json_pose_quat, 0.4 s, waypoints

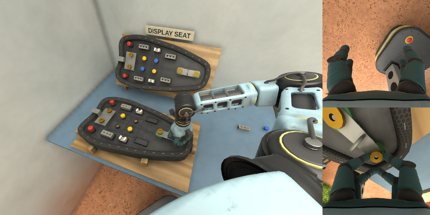R 313 -243 902, -9 0 -100, -2 -100 0, 23, tips 18 -19 130, 19 20 131, -19 6 127, -19 -7 127. L 63 318 485, 0 0 -100, 48 -88 0, 112, tips 19 66 131, 19 -66 131, -19 -66 131, -19 66 131. Base. Head -29 50. Camera 119 -37 1451, 56 -31 -77, -48 -88 0
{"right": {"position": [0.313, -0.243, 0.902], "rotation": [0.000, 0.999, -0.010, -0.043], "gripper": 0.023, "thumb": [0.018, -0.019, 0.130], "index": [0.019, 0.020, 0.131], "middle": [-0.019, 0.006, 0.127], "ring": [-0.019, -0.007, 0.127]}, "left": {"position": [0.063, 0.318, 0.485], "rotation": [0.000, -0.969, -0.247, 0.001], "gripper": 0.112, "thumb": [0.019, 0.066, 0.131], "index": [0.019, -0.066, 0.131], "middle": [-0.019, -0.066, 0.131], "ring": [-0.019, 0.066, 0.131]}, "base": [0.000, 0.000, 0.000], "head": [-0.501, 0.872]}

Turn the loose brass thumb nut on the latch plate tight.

{"right": {"position": [0.320, -0.257, 0.903], "rotation": [0.019, 0.897, 0.440, -0.039], "gripper": 0.031, "thumb": [0.018, -0.023, 0.130], "index": [0.019, 0.024, 0.131], "middle": [-0.019, 0.017, 0.128], "ring": [-0.019, -0.017, 0.128]}, "left": {"position": [0.064, 0.318, 0.485]}}
